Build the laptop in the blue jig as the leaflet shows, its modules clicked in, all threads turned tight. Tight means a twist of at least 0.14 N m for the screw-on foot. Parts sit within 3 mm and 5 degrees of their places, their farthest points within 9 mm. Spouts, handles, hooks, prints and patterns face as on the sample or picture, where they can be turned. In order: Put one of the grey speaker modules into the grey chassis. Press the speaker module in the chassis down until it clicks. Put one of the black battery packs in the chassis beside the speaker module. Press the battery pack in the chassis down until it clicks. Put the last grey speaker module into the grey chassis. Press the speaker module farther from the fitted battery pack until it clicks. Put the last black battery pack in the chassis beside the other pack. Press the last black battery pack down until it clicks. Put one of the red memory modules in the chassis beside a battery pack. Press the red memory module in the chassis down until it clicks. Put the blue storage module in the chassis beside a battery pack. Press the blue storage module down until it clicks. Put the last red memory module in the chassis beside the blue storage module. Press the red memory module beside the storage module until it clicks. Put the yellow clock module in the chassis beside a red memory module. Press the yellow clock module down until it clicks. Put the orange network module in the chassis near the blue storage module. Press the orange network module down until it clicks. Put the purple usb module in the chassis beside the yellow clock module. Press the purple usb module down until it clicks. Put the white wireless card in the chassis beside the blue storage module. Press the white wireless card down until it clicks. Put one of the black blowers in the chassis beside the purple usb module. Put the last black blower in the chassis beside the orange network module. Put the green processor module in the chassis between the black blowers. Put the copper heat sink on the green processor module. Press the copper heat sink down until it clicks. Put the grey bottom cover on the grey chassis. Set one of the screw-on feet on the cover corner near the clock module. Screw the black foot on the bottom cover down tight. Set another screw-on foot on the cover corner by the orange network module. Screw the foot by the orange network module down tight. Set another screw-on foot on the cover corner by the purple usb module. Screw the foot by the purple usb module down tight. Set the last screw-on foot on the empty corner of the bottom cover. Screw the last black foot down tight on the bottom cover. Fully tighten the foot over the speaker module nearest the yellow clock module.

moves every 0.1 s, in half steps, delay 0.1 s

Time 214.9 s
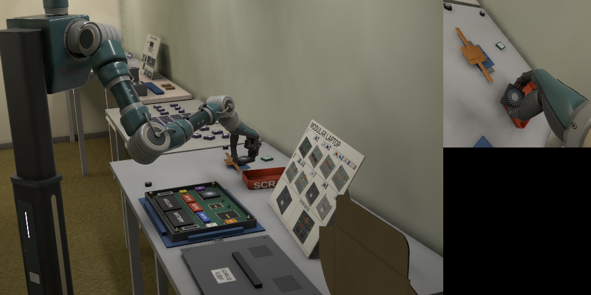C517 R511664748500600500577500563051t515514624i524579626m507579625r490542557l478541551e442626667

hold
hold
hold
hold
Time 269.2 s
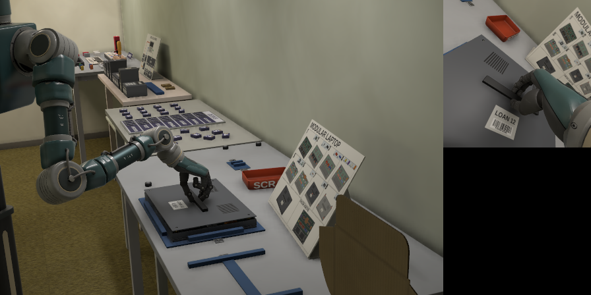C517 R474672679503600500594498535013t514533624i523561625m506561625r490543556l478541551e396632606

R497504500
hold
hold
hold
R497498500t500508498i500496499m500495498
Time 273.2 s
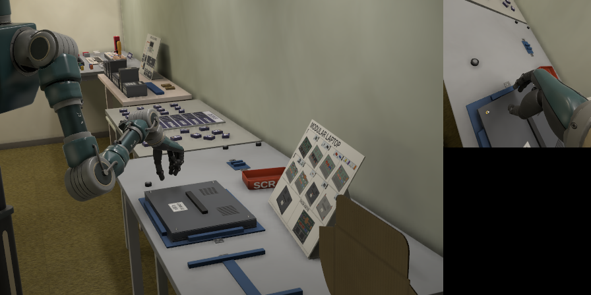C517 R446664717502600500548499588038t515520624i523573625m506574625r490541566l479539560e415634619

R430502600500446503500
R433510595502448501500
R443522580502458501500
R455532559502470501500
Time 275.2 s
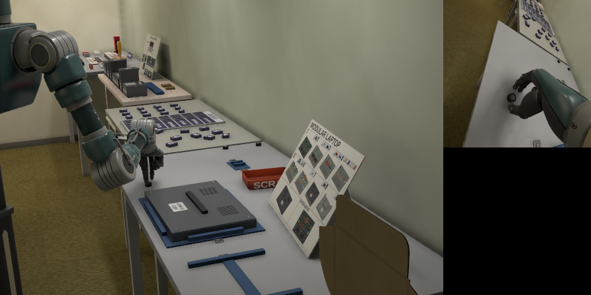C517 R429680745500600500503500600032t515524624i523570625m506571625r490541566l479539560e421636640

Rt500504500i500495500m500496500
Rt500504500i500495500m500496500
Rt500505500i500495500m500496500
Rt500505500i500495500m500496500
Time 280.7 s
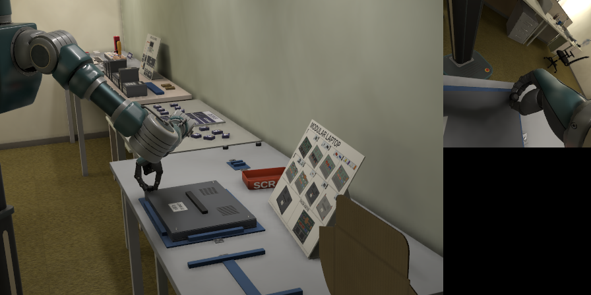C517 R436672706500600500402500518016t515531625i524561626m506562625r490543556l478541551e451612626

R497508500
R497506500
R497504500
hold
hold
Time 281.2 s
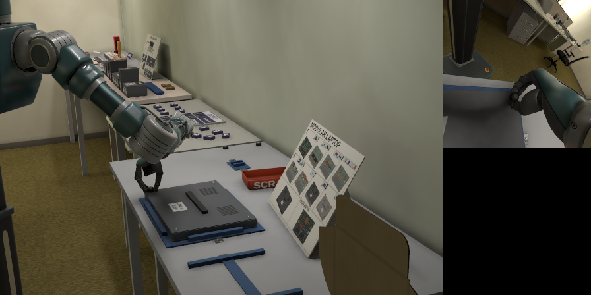C517 R436673706500600500402500518018t515529625i525561626m506563625r490543556l478541551e451612627

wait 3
R497502500t501506498i499496499m500498499
Rt499500500i500499500m500499500
R497500500t500499500i500501500m500501500
Rt500499500i500502500m500502500
R498500499t500498500i500503500m500503500
Rt500498500i500503500m500503500
Rt500497500i500503500
Rt500498500i500503500r500500503l500500502
Rt500500499i499502500r500499504l500499503
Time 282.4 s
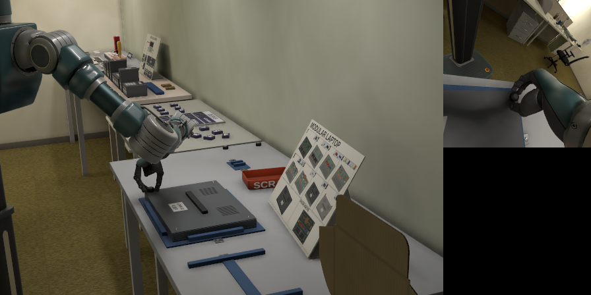C517 R436673706500600500402500518025t515526625i525566626m506566625r490543557l478541551e451612627

R496500499502500501500t500499500i499503500m500503500r500498507l501498506
R494500501502500504500t500499500
R485502493m500502500r500500503l500500503
R471500479499500504500r500500502l500500502
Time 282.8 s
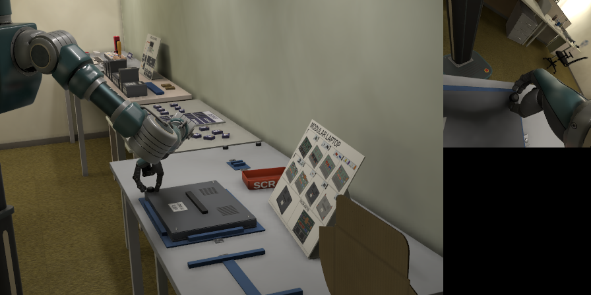C517 R435673705498600501402498518029t515525625i524569626m506569625r490541563l479540557e451613626

R455500479500500503500r500500502l500500502
R447500499t501503499
R456502526t500506499r500500502
R478500549t498507499l500500501
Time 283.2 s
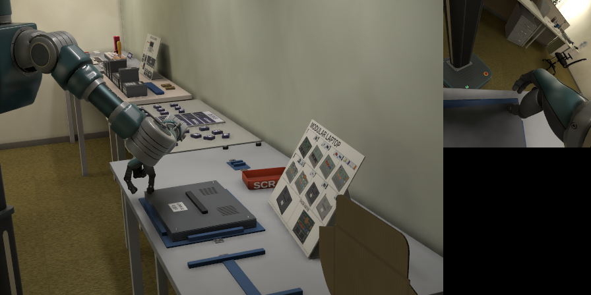C517 R427673704497600500402497518030t518523625i524569626m506569625r490541565l479539559e449614625

R511500550
R538500533
R546500501t498498500
R538498469
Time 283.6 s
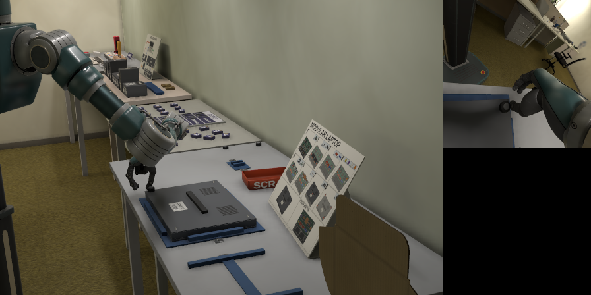C517 R432673711497600501402497518025t514529624i524569626m506569625r490541566l478539559e449615631

R512500450t500496500
R483500448t503496501
R458500469t505499500
R446500497e485514493
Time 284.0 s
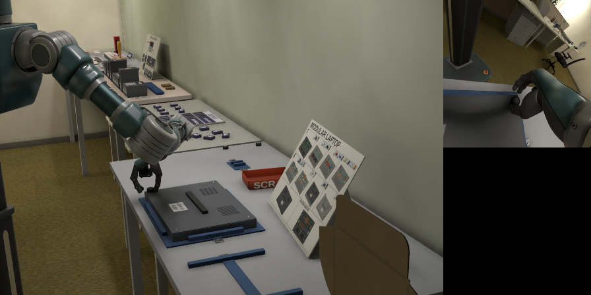C517 R432673703497600501402497518034t513520625i524569626m506569625r490541566l478539559e450612623

R455500528t504505499
R475500550t500507499
R508500550t497505500
R536500535t496502500
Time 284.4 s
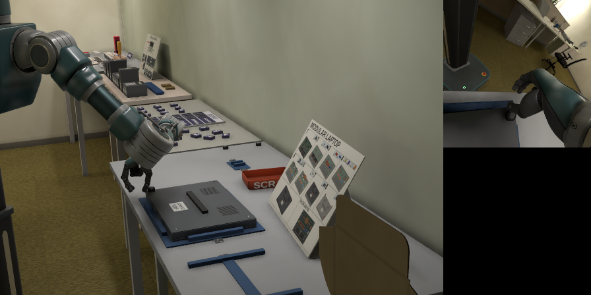C517 R427673710497600500402497518026t518528624i524569626m506569625r490541566l478539559e448617630

R546500501
R538500469t498496501
R513500449t500495501
R483498448t502495501
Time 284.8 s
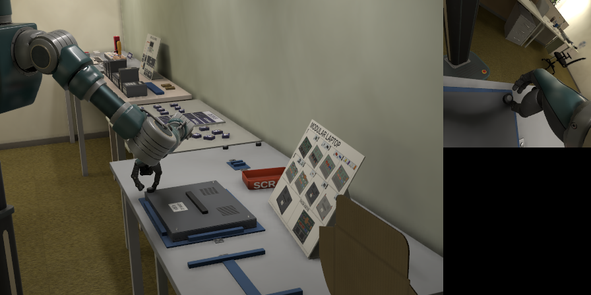C517 R435673707497600501402497518028t511526624i524569626m506569625r490541566l478539559e450614627

R458500466t504498501
R446500497
R455500528t502504500
R475500550t500507499
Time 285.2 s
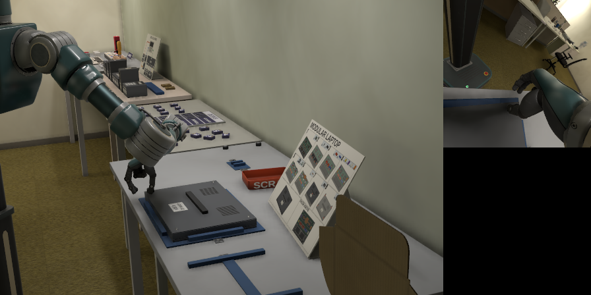C517 R428673704497600500402497518033t519521625i524569626m506569625r490541566l478539559e449614625

R508500550t497506499
R536500535t496502499
R544502502t496499500
R538500469t497495501
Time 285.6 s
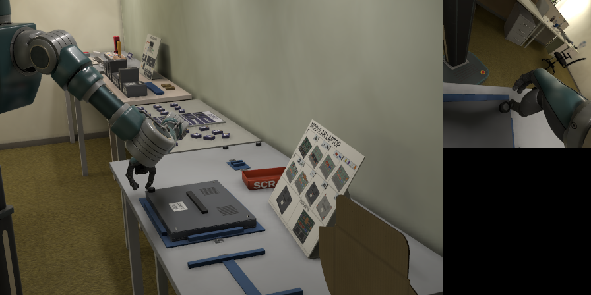C517 R432673711497600501402497518023t514531623i524569626m506569625r490541566l478539559e449616631

R512500450t499494501
R483500448t502494501
R456500465t505498500
R444500496t506502500
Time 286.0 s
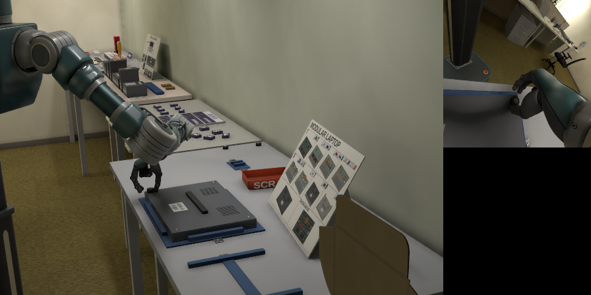C517 R432673703497600501402497518035t513519625i524569626m506569625r490541566l478539559e450612623

R455500528t504506500
R477500551t501507499
R509500549t497506499
R535500533
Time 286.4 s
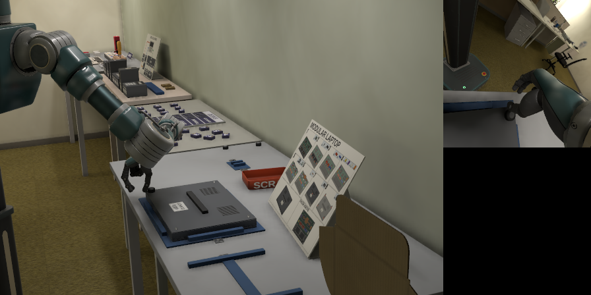C517 R427673710497600500402497518026t518528624i524569626m506569625r490541566l478539559e448616630

R546500501t497500500
R538500469t498496501
R513500449
R481500447t502495501
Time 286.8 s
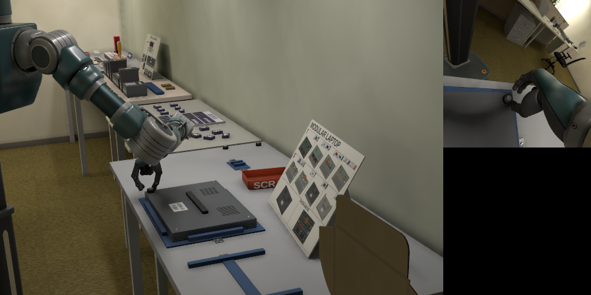C517 R435673707497600501402497518028t512526624i524569626m506569625r490541566l478539559e450613627

R457500468
R444500496t504502500
R455500528t503505500
R475500550t500507500
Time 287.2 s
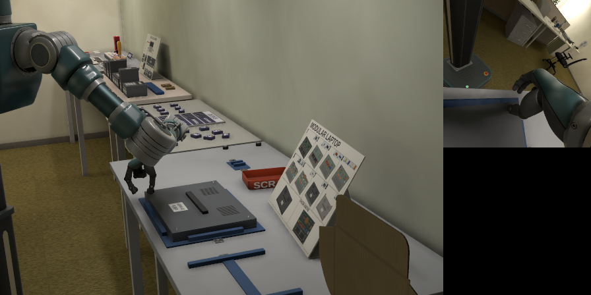C517 R428673704497600500402497518034t519520625i524569626m506569625r490541566l478539559e449614625

R507500552t497507499
R535500536t492504499
R546500504t493499500
R538500469t496495501
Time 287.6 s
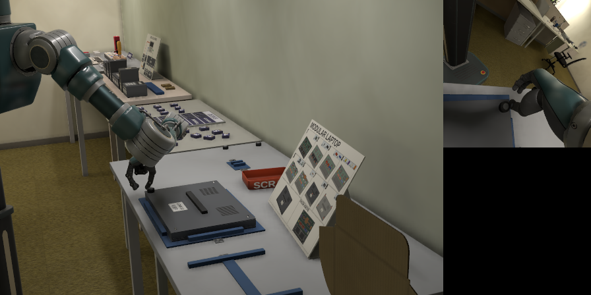C517 R432673711497600500402497518023t514530624i524569626m506569625r490541566l478539559e449615631

R512500450t499495501
R482500449t502495501
R457500468t504498500
R444500496t506502500
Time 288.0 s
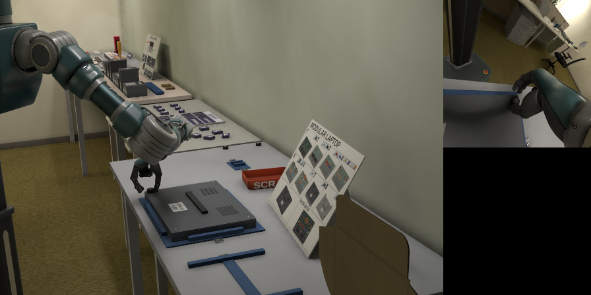C517 R432673703497600501402497518035t511519625i524569626m506569625r490541566l478539559e450612623

R453500526t506506499
R475500550t503509499
R505500551t498510499
R533500539t492507499
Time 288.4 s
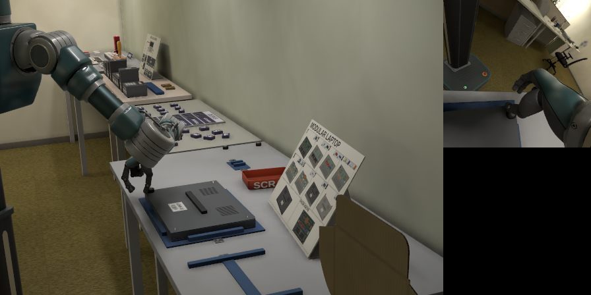C517 R427673709497600500402497518026t523528624i524569626m506569625r490541566l478539559e449616629

R545502508t491501500
R540500473t494496501
R517500450t497492502
R486500445t501490502e496486451
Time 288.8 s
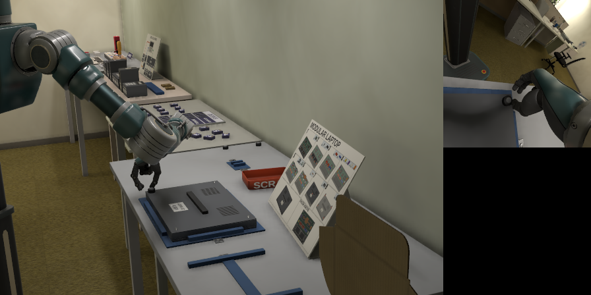C517 R434673708497600501402496517019t506535622i524569626m506569625r490541566l478539559e451613628

R462502461t508487503
R447506486t512489503
R456508513t517493503
R472508534t522500503
